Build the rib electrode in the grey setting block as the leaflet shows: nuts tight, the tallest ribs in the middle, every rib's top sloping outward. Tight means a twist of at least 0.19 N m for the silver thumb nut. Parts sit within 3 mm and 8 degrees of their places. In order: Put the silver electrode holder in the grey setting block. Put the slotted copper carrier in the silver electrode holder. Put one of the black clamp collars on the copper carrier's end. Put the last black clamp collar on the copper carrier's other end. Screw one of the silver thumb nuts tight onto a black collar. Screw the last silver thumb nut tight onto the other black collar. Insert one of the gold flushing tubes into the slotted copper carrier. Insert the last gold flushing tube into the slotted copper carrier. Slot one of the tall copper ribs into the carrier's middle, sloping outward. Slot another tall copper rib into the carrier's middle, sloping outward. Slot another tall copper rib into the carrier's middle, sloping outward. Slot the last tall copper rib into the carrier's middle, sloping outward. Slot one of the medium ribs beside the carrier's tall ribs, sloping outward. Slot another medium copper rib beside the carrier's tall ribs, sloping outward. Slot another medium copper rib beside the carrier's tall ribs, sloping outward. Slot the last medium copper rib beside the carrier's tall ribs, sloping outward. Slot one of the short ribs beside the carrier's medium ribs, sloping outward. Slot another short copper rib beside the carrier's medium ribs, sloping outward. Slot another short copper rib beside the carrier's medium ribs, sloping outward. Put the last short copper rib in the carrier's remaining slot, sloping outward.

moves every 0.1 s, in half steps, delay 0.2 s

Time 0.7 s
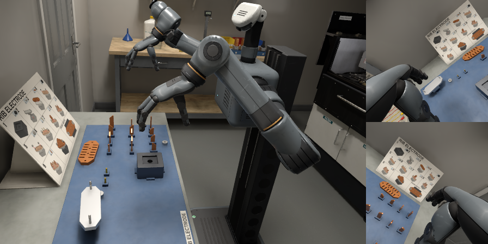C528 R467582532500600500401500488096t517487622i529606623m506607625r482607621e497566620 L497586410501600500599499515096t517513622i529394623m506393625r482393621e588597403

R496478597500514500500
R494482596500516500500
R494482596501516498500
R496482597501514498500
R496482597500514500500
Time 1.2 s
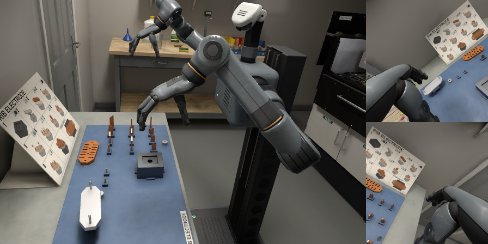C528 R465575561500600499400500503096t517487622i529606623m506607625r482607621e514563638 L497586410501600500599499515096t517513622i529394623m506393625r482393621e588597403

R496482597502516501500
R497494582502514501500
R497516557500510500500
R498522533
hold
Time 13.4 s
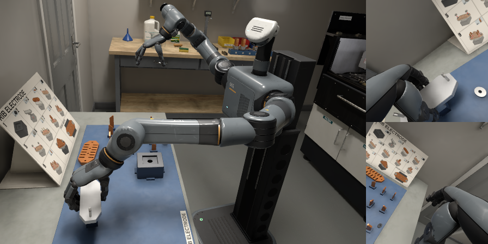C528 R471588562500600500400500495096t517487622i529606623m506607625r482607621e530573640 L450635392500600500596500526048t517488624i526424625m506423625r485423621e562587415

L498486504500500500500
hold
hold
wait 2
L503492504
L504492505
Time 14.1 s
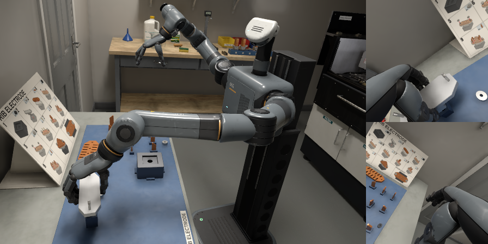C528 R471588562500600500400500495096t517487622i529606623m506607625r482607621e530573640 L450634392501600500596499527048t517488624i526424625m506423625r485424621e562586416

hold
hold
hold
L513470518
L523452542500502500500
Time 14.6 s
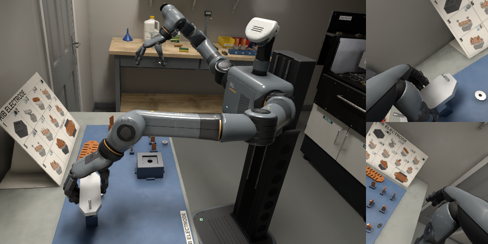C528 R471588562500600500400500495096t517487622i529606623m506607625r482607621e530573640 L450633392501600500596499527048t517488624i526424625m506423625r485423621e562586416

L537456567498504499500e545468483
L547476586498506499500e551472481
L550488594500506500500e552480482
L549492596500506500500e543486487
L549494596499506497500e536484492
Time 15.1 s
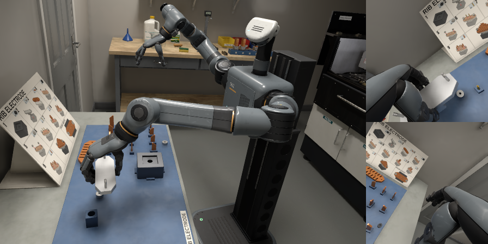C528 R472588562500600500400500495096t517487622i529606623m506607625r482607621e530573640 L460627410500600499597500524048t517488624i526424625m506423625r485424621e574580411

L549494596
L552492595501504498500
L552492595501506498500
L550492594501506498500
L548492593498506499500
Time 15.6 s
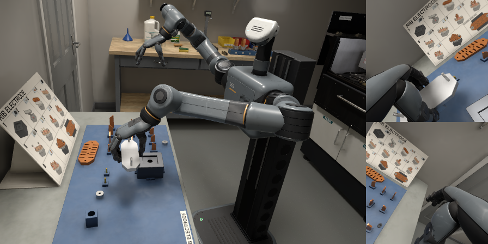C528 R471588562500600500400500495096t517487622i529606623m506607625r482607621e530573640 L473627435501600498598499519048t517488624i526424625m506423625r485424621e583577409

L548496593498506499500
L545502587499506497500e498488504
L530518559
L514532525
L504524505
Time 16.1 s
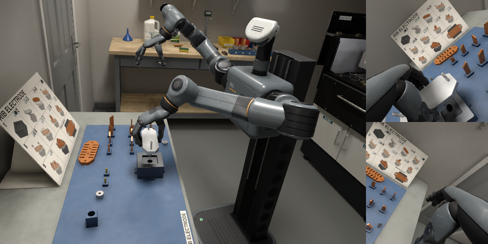C528 R472588562500600500400500495096t517487622i529606623m506607625r482607621e530573640 L484628457501600497599499515048t517488624i526424625m506424625r485424621e584576409

hold
hold
hold
L501494503
L497498501
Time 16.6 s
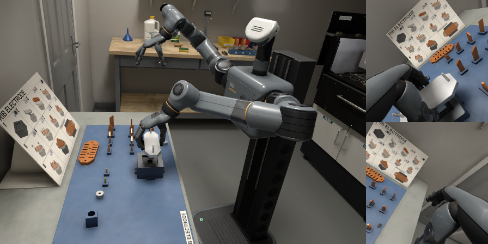C528 R471588562500600500400500495096t517487622i529606623m506607625r482607621e530573640 L485632458502600497599498515048t517488624i526424625m506424625r485424621e583577409

L496502500499500502500
L497504501
L502504501
L502506501
L502506501
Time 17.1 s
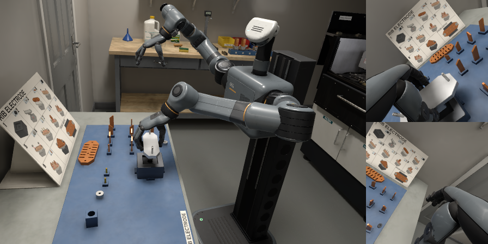C528 R471588562500600500400500495096t517487622i529606623m506607625r482607621e530573640 L484634458501600497599499514048t517488624i526424625m506424625r485424621e583578409

L502504501
L502504501
L502506501
L502506501
L502504501
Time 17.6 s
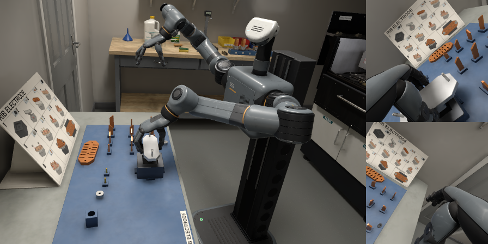C528 R471588562500600500400500495096t517487622i529606623m506607625r482607621e530573640 L484637458501600497599499515048t517488624i526424625m506424625r485424621e582579409

L502504501
L502506501
L502506501
L502506501
L502504501
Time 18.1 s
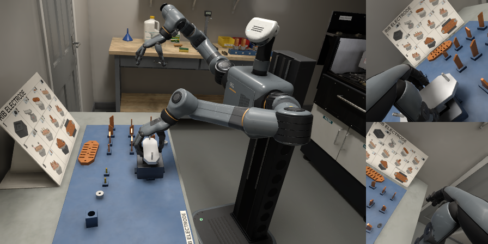C528 R471588562500600500400500495096t517487622i529606623m506607625r482607621e530573640 L484640458501600497599499515048t517488624i526424625m506424625r485424621e582581409

L502504501
L502506501
L502506501
L504504502
L504504502
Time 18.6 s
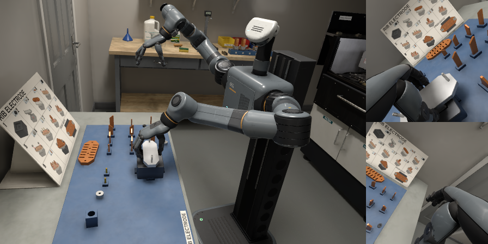C528 R471588562500600500400500495096t517487622i529606623m506607625r482607621e530573640 L484643458501600497599499515048t517488624i526424625m506424625r485424621e581582408

L502504501
L502504501
hold
hold
L504500502t500485499i499509499m500505499r500502500
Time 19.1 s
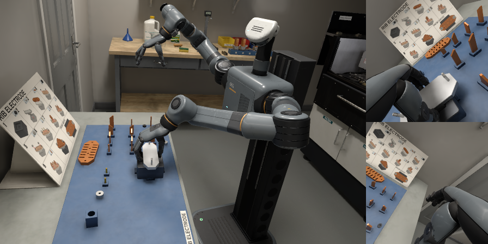C528 R471588562500600500400500495096t517487622i529606623m506607625r482607621e530573640 L484645458501600497599499515048t517488624i526424625m506424625r485424621e581583408

Lt499500500i500501500m500501500r500501500
Lt500501500i500499500m500499500r500499500
Lt500501500i500499500m500498500r500498500
Lt500502500i500498500m500498500r500497500
L502500501t500502500i500498500m500498500r500497500
Lt500506499i501491499m500491499r499492500
Lt500510500i501485499m500487499r499488500
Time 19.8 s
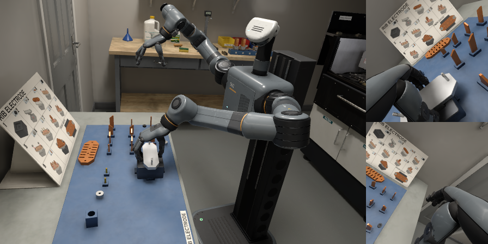C528 R472588562500600500400500495096t517487622i529606623m506607625r482607621e530573640 L484645458501600497599500515054t517491624i527420625m506420625r485421621e581583408

Lt500507500i501489500
Lt500503500i500495500m500495500
Li500501500r500498500
hold
L500488500
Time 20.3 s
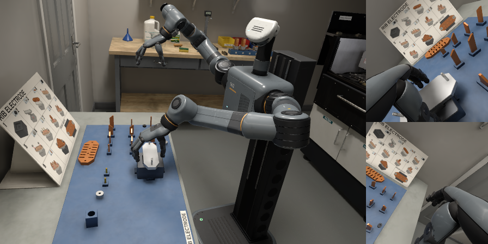C528 R472588562500600500400500495096t517487622i529606623m506607625r482607621e530573640 L484645458501600497599499515075t516499624i528408625m506408625r483409621e581583408

L500468500
L486452504
L462448512e471478512
L433464524502502501500e440486523
L410490529
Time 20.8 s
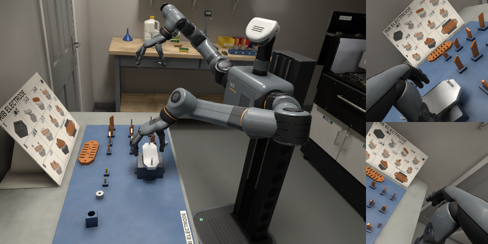C528 R472588562500600500400500495096t517487622i529606623m506607625r482607621e530572640 L481636459501600497599499515074t517499623i528409625m506408625r483408621e579580410

L399510533502502501500
L396514533502504501500
L396514533
L396514533501502503500e417516563
L396516533501502503500
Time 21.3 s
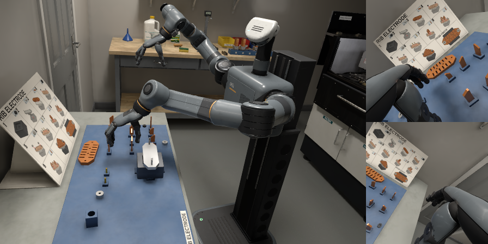C528 R472588562500600500400500495096t517487622i529606623m506607625r482607621e530572640 L452637468502600499599498512074t517499623i528409625m506408625r483408621e555583421

L395516532501504503500
L399522533
L407534530
L431548523
L462564512498502504500
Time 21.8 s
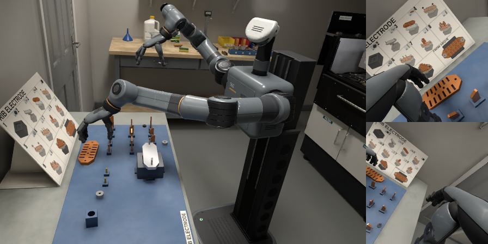C528 R472588562500600500400500495096t517487622i529606623m506607625r482607621e530573640 L427642476502600500600498510074t517499623i528408625m506408625r483408621e535590443

L484556501
L496532495501500503500
Le501498498
Re498502499
hold
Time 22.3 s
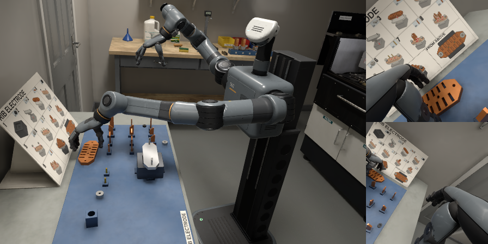C528 R472588562500600500400500495096t517487622i529606623m506607625r482607621e531572640 L422653478500600500600500509074t517499623i528408625m506408625r483408621e532596450

L501500503
hold
L500508500
L500520500
L497528501
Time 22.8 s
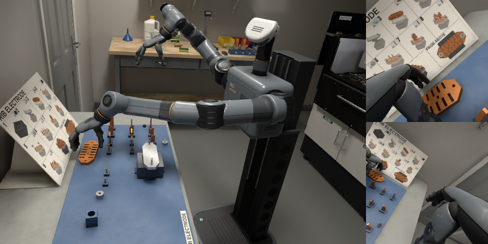C528 R472588562500600500400500495096t517487622i529606623m506607625r482607621e530573640 L422653478500600500600500509074t517499623i528408625m506408625r483408621e532596450

L498528499
L498522499
hold
hold
hold
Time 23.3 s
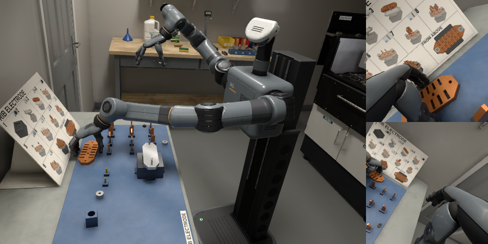C528 R472588562500600500400500495096t517487622i529606623m506607625r482607621e530573640 L421659478500600500600500509074t517499623i528408625m506408625r483408621e532599451

hold
L501500498
L499502497
hold
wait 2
Lt500494500i500505500m500505500r500505500
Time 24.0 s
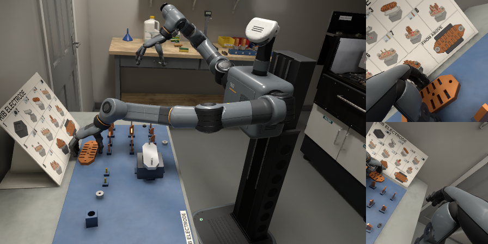C528 R472588562500600500400500495096t517487622i529606623m506607625r482607621e530573640 L421659478500600500600500509074t516499623i528408625m506408625r483408621e532600451

hold
Li500505500m500505500r500505500
Lt500494500i500505500m500505500r500505500
Lt500495500i500505500m500501500r500505500
Lt500495500i500501500r500505500
Lt501498500i500501500r500504500
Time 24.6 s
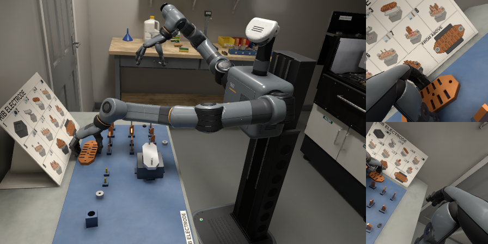C528 R472588562500600500400500495096t517487622i529606623m506607625r482607621e530573640 L421659478500600500600500509062t516493623i527416625m506413625r484417621e532600451

Lt501489500i500506500m500504499
Lt502478498i499512499m500508499
Lt502471496i499515498m500510498r500504500
L500494500i499511499r500505499
R500500500 L500484500t502471495i499513498m500513498
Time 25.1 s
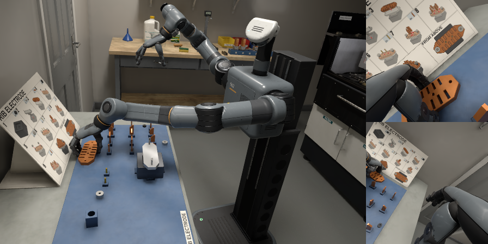C528 R472588562500600500400500495096t517487622i529606623m506607625r482607621e530573640 L421659478500600500600500509057t516490623i527420624m506412625r484419621e532600451

L500472500500500500500i499515498m500507499
L500464500m500505500
L502468501e498482499
L502474501e500482500
L502484501
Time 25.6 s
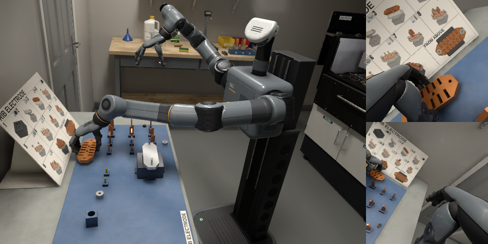C528 R471588562500600500400500495096t517487622i529606623m506607625r482607621e530573640 L421655478501600500600499509054t516488624i527419625m506418624r484419621e532597451

hold
hold
hold
hold
L504488500
hold
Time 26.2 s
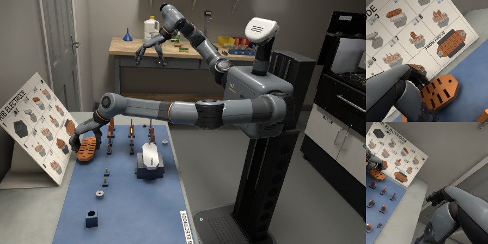C528 R471588562500600500400500495096t517487622i529606623m506607625r482607621e530573640 L421654478501600500600499509054t516488624i527419625m506418624r484419621e532596451

hold
hold
L512462499
L525432495
L548420487
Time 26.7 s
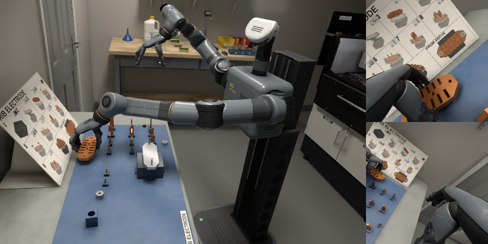C528 R471589562500600500400500495096t517487622i529606623m506607625r482607621e530573640 L422652478501600500600499509054t516488624i527419625m506418624r484418621e532595449

L571432477500498500500
L584444470500496500500e558460420
L593458470501496498500e565462424
L597466470e569470430
L598468473499498497500e571474438
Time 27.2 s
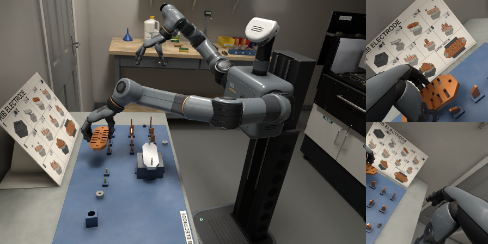C528 R471588562500600500400500495096t517487622i529606623m506607625r482607621e530573640 L440636471500600500599500511053t516488624i527419625m506418624r484418621e545584430

L599470471499498497500e575476444
L599470471501496498500e582478448
L598470468e581478457
L598470468501498498500e588478463
L597472470499498497500e589480468
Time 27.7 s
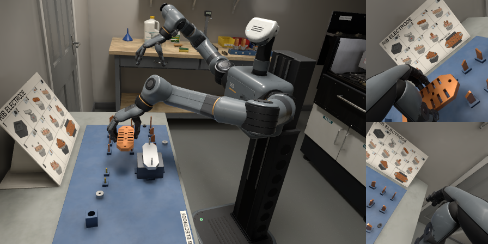C528 R471588562500600500400500495096t517487622i529606623m506607625r482607621e530573640 L466630463500600500599500514053t516488624i527419625m506418624r484418621e567579415

L592480472500496496500e586486475
L561504483e556498484
L527526492e522506493
L505522498e504506497
L500506500e500502500
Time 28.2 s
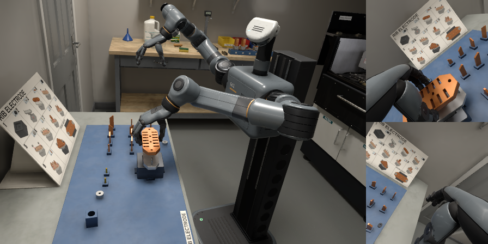C528 R472588562500600500400500495096t517487622i529606623m506607625r482607621e530573640 L485629457501600500599499516053t516488624i527419625m506418624r484419621e584577409

Le500498500
hold
Lt502473495i499516498m500507498r500503500
L501498503497502501500
L500502504495502502500
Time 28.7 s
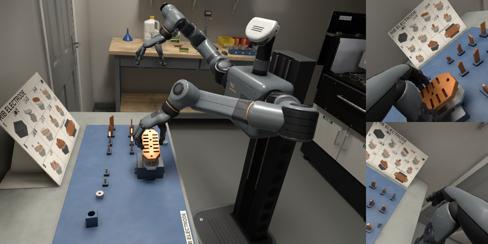C528 R472588562500600500400500495096t517487622i529606623m506607625r482607621e530572640 L485631457502600500599498516053t516488623i527419625m506417625r485422620e584577409

L502506505
L503506504499502502500
L501504503
L502504501
L501506503500500500500
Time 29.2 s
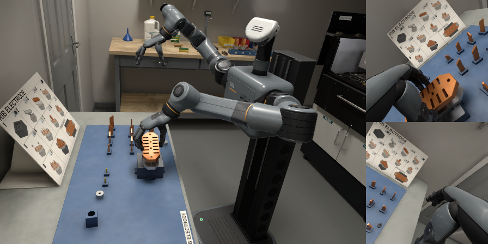C528 R472588562500600500400500495096t517487622i529606623m506607625r482607621e530572640 L485633457501600498599500515053t516488623i527418625m506418624r485422620e584578409

L501508503
L502510501
L502508501
L502506501
L502506501
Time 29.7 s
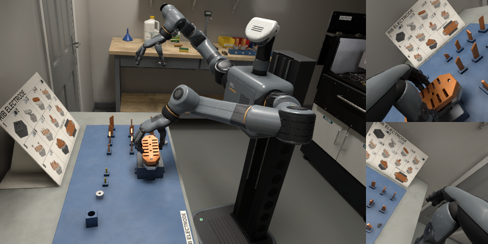C528 R471588562500600500400500495096t517487622i529606623m506607625r482607621e530572640 L485636457501600497599500515053t516488623i527418625m506418624r485422620e583580408

L502508501
L502508501
L502496501t503479495i499514498m500506500r500503500
Lt502486497i499512498m500503500
Lt502490498i499512498m500504500
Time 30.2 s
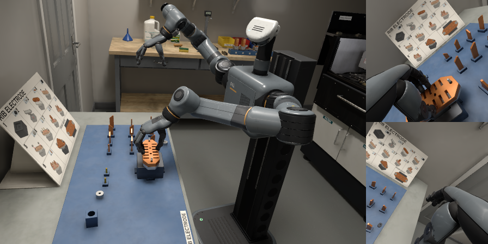C528 R472588562500600500400500495096t517487622i529606623m506607625r482607621e531572640 L485636458500600497599500515030t516471621i526425625m506425623r485425620e583580408

L501502498t500495500i499507499m500507500r500502500
Lt500494499
Lt500493499i500506499m500506500r500502500
L500506500t501493498i500506499m500506500r500502500
Lt499513505i501493503m500498502r500500501
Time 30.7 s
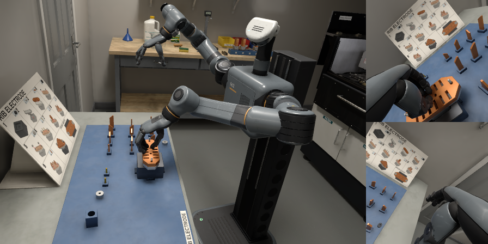C528 R472588562500600500400500495096t517487622i529606623m506607625r482607621e530572640 L485636458501600498599500515004t518458619i525441622m506433623r485428620e583580408

Lt499510505i500497503m500502502r500503501
Lt499508504m500502501r500504500
Lt499500501i500501501m500504500r500505500
L498502499500500500500t499498501i500503501m500505500r500505500
Lt499497500i500504500m500505500r500505500
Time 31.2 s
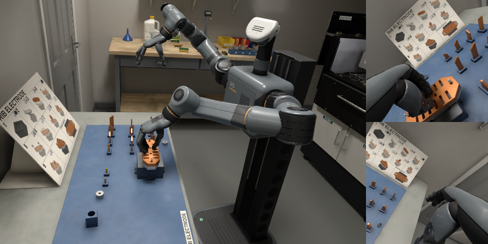C528 R472588562500600500400500495096t517487622i529606623m506607625r482607621e530572640 L485636458500600498599500515009t517465623i525441624m506438624r486432621e583580408

Lt500496500i500505500m500505500r500505500
Lt500495500i499506500m500505500r500505500
L500500500m500505500r500505500
Lt500496500m500505500r500505500
Lt501493498i499506498m500502499r501508500
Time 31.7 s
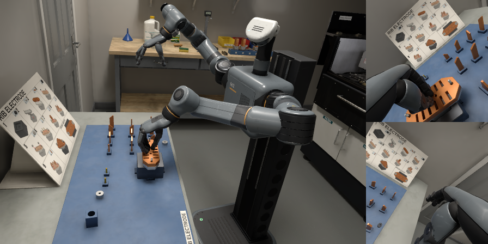C528 R472588562500600500400500495096t517487622i529606623m506607625r482607621e530572640 L485636458500600498599500515000t517460624i524447625m506446625r486441621e583580408

Lt502482493i499511495m500504498r501507500
Lt503480492i499512495m500505498
Lt502488495i500505498m500500499r500498500
Lt501508500i501491500m500489501r499489501
Lt501519501i502479500m500476503r499484500
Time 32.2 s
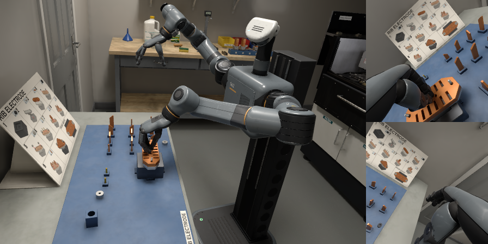C528 R472588562500600500400500495096t517487622i529606623m506607625r482607621e530572640 L485636458500600498599500515000t516456623i524447625m506447624r487446621e583580408

Lt500525501m500480502r498481500
Lt500520500m500488499r499488499
Lt500511500i501492500m500494499r499492500
Lt500504500i500497500m500497499
Li500497500m500499500
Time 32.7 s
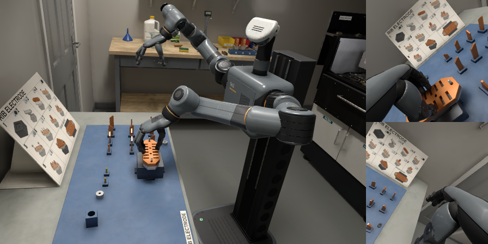C528 R472588562500600500400500495096t517487622i529606623m506607625r482607621e530572640 L485636458500600498599500515038t517481623i526427625m506426625r485426621e583580408

hold
Li500500499
L501496498i500501500
L503492499
L503484499501500498500
L502476501
